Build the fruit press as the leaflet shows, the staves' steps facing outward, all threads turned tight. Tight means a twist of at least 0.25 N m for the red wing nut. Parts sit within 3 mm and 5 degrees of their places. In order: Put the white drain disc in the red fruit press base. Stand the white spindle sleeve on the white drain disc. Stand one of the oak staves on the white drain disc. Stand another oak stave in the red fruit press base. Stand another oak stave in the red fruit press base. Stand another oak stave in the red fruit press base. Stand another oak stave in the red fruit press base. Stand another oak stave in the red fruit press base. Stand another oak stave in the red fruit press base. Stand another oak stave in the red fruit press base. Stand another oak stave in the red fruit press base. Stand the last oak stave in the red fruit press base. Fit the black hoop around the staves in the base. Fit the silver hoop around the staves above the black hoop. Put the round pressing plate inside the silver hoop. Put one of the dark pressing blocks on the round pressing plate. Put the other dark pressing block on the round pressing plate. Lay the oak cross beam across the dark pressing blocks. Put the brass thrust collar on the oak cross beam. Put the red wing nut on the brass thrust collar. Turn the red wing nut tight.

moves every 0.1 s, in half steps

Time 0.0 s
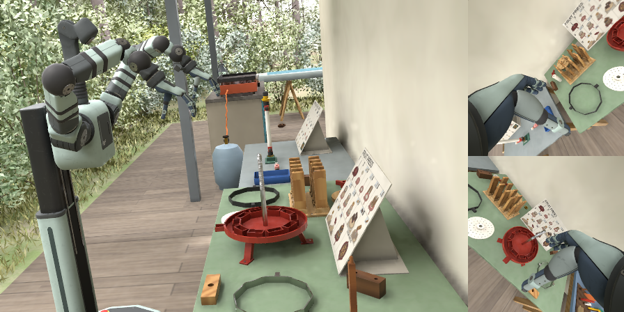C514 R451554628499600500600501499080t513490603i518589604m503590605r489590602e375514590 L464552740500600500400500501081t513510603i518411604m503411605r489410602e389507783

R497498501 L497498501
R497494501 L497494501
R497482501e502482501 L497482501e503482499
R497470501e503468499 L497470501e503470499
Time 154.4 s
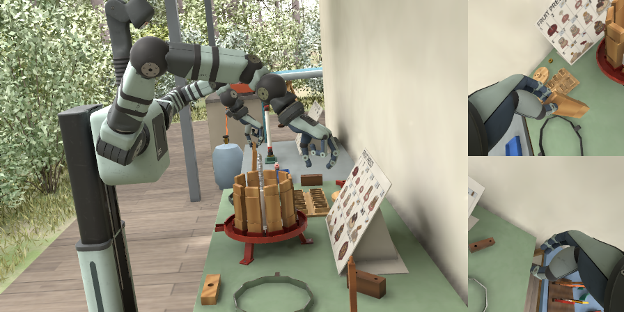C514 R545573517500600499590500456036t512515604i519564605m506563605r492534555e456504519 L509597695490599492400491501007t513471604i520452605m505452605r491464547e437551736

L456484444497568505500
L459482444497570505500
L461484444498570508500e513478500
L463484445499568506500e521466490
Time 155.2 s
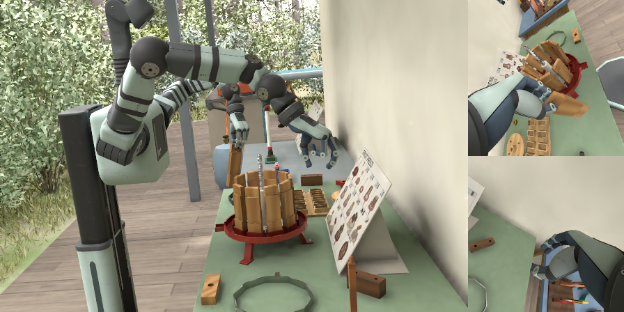C514 R545573516500600499590500456036t512515604i519564605m506563605r492534555e456504519 L492591670482598510458483589007t513471604i520452605m505452605r491464547e444541733

L469484437503568504500t500484494m500510495
L469484437503568504500
L470484436503568504500
L471486434504568504500
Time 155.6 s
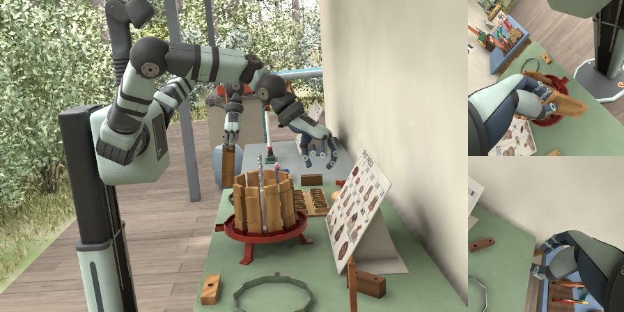C514 R545573516500600499590500456036t512515604i519564605m506563605r492534555e456504519 L487588658486597520501480598007t513472604i520452605m506452605r491464547e455526724

L471484432504568504500
L471484432504568502500
L471484429504568500500
L469484428504568500500
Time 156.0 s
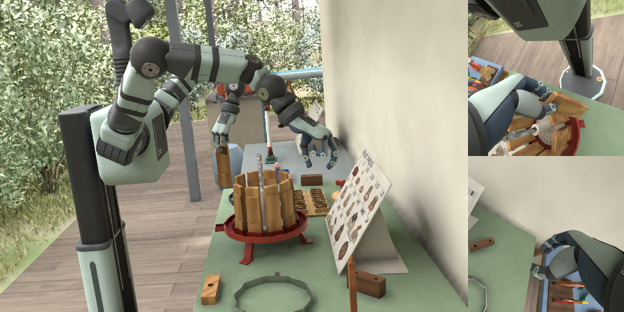C514 R545573516500600499590500456036t512515604i519564605m506563605r492534555e455504519 L481585641500595530556475579007t513472604i520452605m506452605r491464547e467513706

L468482426504568500500
L467482423503568499500
L465490422503568499500
L467506423504566497500
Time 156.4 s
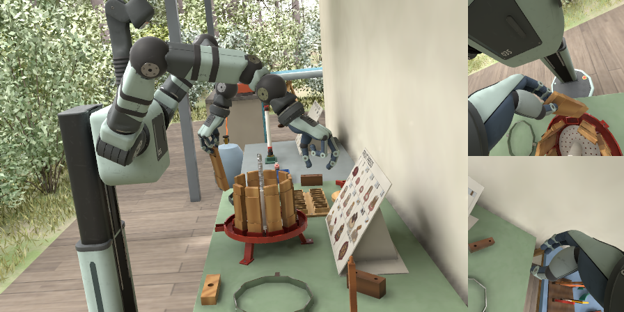C514 R545573516500600499590500456036t512515604i519564605m506563605r492534555e455504519 L474582624516594529588473540007t513472604i520452605m506452605r491464547e473503682

L471532434504562496500
L480568459502560496500e520506394
L495588484502552496500e524522411
L512580499501536498500
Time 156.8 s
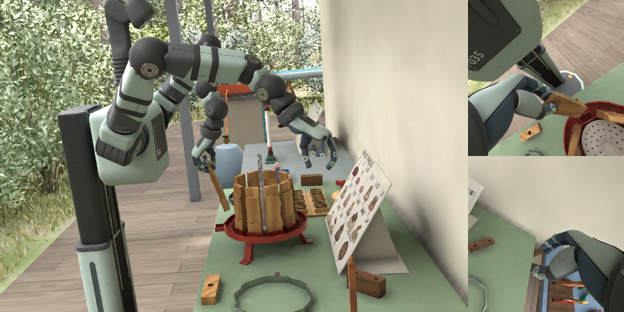C514 R545573516500600500590500456036t512515604i519564605m506563605r492534555e456504519 L472597616529593522596470501007t513472604i520452605m506452605r491464547e477504659

L521560504501518498500
L518536504
L512516504498502499500
L504504502
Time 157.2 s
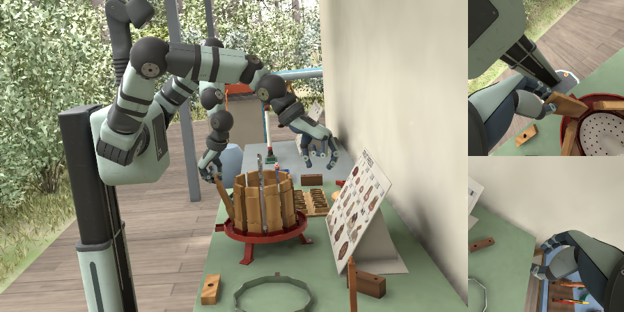C514 R545573516500600500590500456036t512515604i519564605m506563605r492534555e455504519 L476604616530593521595470496007t513472604i520452605m506452605r491464547e480507653

L499500502
hold
hold
hold
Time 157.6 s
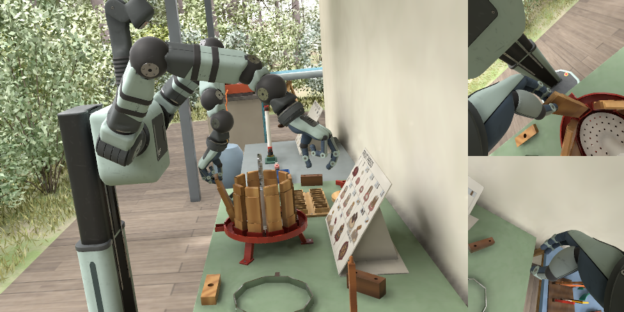C514 R545573516500600500590500456036t512515604i519564605m506563605r492534555e455504519 L476605616530593520595470496007t513472604i520452605m506452605r491464547e480507653

hold
hold
L498498504
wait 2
L505502512501506498500t501484495i499507498
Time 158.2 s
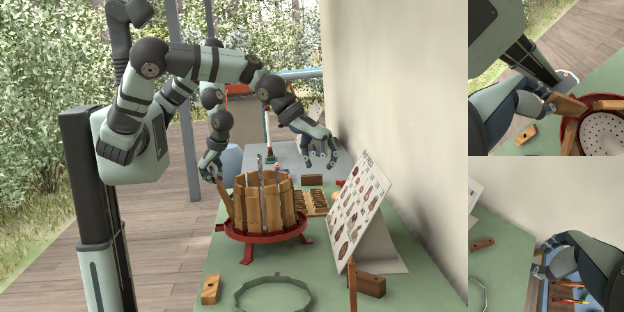C514 R545573516500600500590500456036t512515604i519564605m506563605r492534555e455504519 L477605616530593520595470496007t513472604i520452605m506452605r491464547e480507653

L512504517501510498500
L507504513
L502506505
L497508501
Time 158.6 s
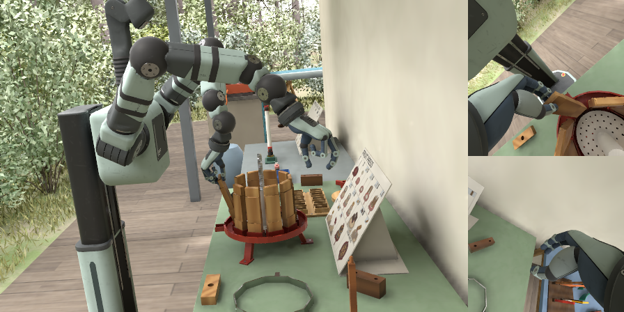C514 R545573516500600500590500456036t512515604i519564605m506563605r492534555e455504519 L479606618531593519595470491007t513472605i520452605m506453605r491464547e480507653

L492508498
L487506494
L486502488
L496500489503500508500
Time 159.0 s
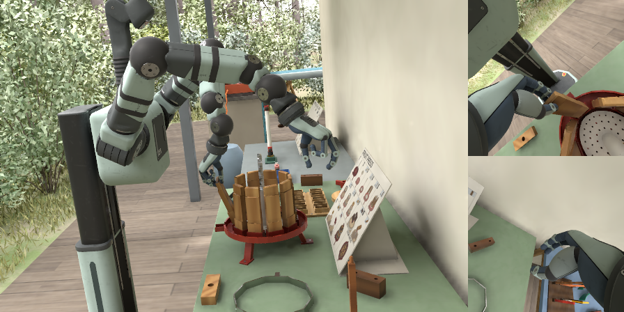C514 R545573516500600500590500456036t512515604i519564605m506563605r492534555e455504519 L477607616531593520595470491007t513472605i520452605m506453605r491464547e480508651

L514500494503500517500
L531498500499500524500
L541498507494500526500
L539500520487498522500
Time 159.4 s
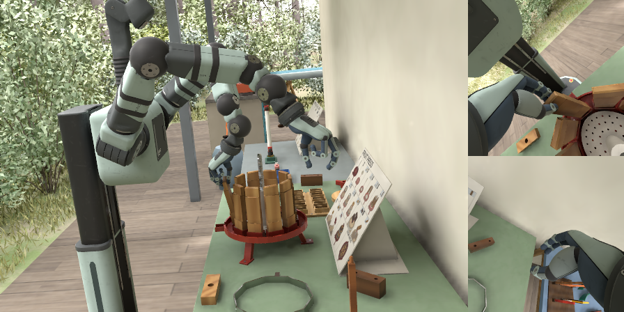C514 R545573516500600500590500456036t512515604i519564605m506563605r492534555e456504519 L484607616514597517599487492007t513472605i520452605m506453605r491464547e483512650

L531504531481498520500
L524508537479498516500
L518514536480500512500e510510538
L510516525487500507500e504504515
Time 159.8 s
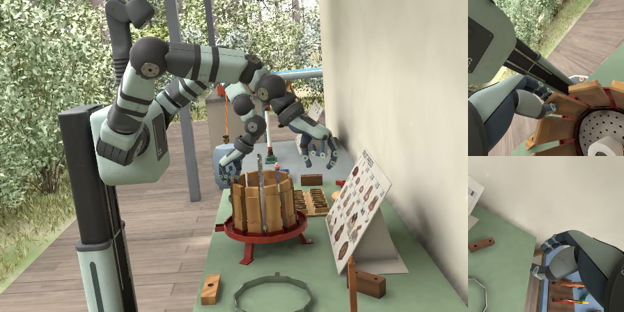C514 R545573516500600499590500456036t512515604i519564605m506563605r492534555e455504519 L489610623502600503600498494007t513472605i520452605m506453605r491464547e486514660

L503514513
L499508506
L496502503
hold
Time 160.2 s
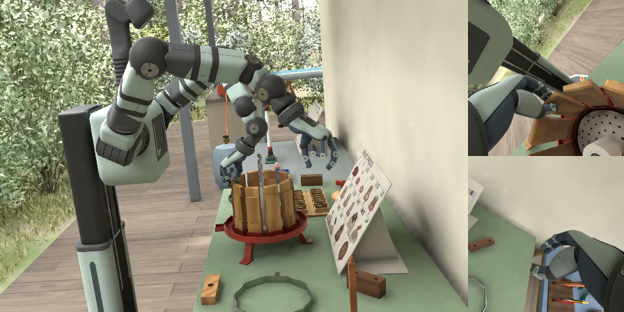C514 R545573516500600500590500456036t512515604i519564605m506563605r492534555e455504519 L489611623502600502600498494007t513472605i520452605m506453605r491464547e486514661

hold
R495492515498494499500 Lt501487496i499505498m499508496
R487486529497484501500 L499496502t500496499i500502500m500503499e495494488
R478484552496472503500 L496480503t500501500i500499500m500499500e484480487
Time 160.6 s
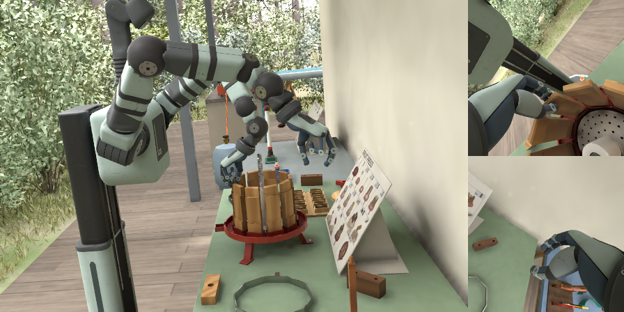C514 R543572520500600498593500463036t512515604i519564605m506563605r492534555e454503519 L489611623502600502600498494009t513473605i520452606m506452605r491464547e486514660

R471486571495458502500 L496462503e480476499
R469490580493448501500 L504450506500496500500i500499500m500499500
R468492582491442500500 L513450513500488500500t500500499i500499500m500499500
R469494579491440500500 L534466530503474499500t500502500i500496500m500496500r500501502
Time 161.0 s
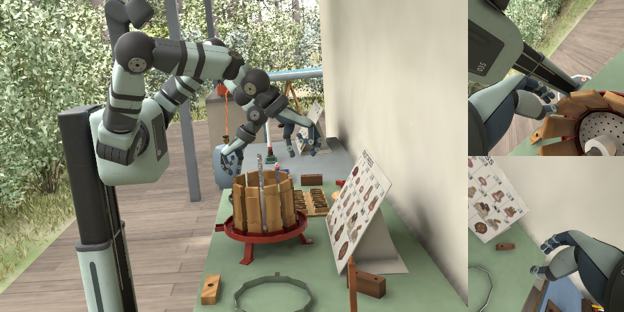C514 R537570536501600493600499502036t512515604i519564605m506563605r492534555e448500518 L491601625502600503600498500011t513474605i520451605m506451605r491464547e481508663

R474496574491440500500 L552484548504460500500t500506500i500493500m500492500r500501504
R475498568492440498500 L562494556504448502500t500508500i500490500m499490500r500502505
R474498565490440497500 L563498554502442501500t500510500i500489500m499489500r500501505
R473498563491440496500 L557500551502440501500t500507500r500501504
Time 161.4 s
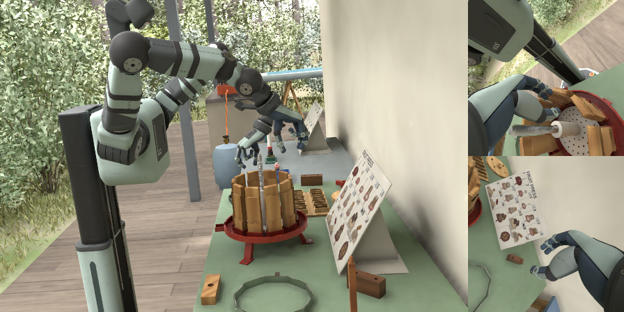C514 R532570551507599487589500546036t512515604i519564605m506563605r492534555e445500517 L505600636500600505592498539031t513483605i520439605m505439605r491466553e483511675

R473498563493438496500 L552500548504440502500
R472498560494438495500 L549502545504440502500t500501500
R474500556494440495500 L548502542504440502500
R476500557495440493500e516510495 L546504541504440502500
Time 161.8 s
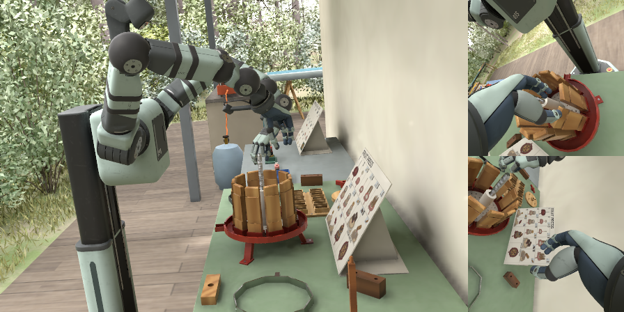C514 R527570563517598488559500581036t512515604i519564605m506563605r492534555e445500516 L515600646495600506565499576036t513485605i520437605m505437605r491467555e483518689

R476500557496440494500 L546506541502440501500e498540557
R475500555497440492500 L546510539501440503500
R475500555497440492500 L543516539501438503500
R474500556497440492500 L539520538501438503500
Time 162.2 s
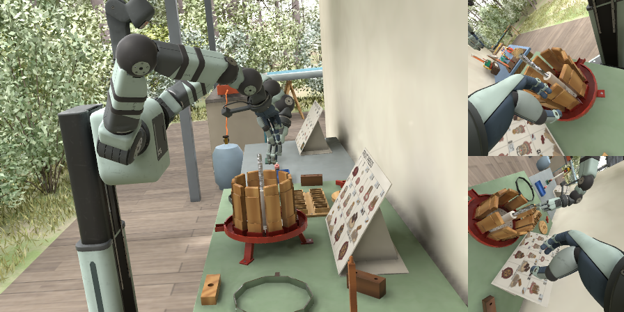C514 R522570576526596496517500599036t512515604i519564605m506563605r492534555e449502516 L526603655490599504524499597036t513485605i520437605m505437605r491467555e481526701

R474500556500440491500 L538524535501440503500
R476500557500440491500 L538532532501440503500
R476502557502440492500 L535538529499440502500
R474502561502440492500 L530546529499440502500
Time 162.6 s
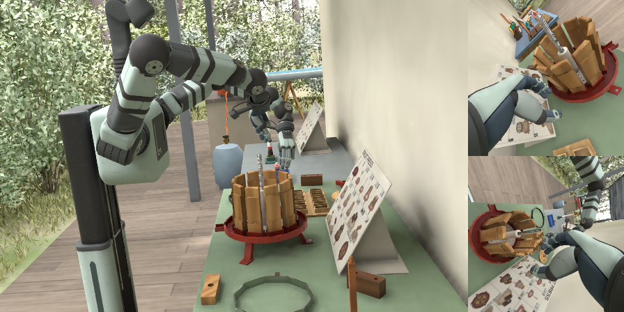C514 R517570589532594510471500596036t512515604i519564605m506563605r492534555e455502521 L534611662487599498479499598036t513485605i520437605m505437605r491467555e478534710

R473502563504440491500 L525552526499440502500
R471504566504440491500 L521560521499440502500
R471504571505440494500 L518566518499440502500e490552524
R471506571505446494500 L513570513497444501500
